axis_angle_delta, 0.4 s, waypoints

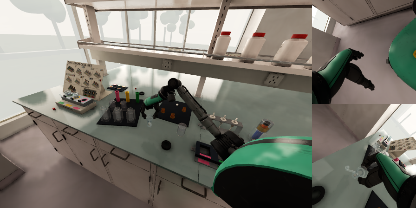R 509 -271 973, -1 6 -100, 58 82 4, 35, tips 15 22 124, 23 73 125, 6 71 125, -11 43 56, -22 42 51. L 131 312 419, -13 16 -98, -99 7 14, 96, tips 15 12 123, 21 -106 124, 4 -106 125, -13 -107 122, -28 -104 102. Base. Head -32 28. Camera 121 -48 1344, 70 -47 -54, -53 -85 5

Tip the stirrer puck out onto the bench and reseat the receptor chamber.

right position: 0.1 0.1 -3.3; rotation: -0.58 -0.82 -0.01 0.5; gripper: 2.0; thumb: 0.3 1.6 -0.4; index: -0.1 -1.0 -0.2; middle: 0.0 -0.6 -0.2; ring: 0.0 -0.1 0.0; little: 0.1 0.0 0.0
left position: 0.0 0.0 0.0
base: 0.0 0.0 0.0
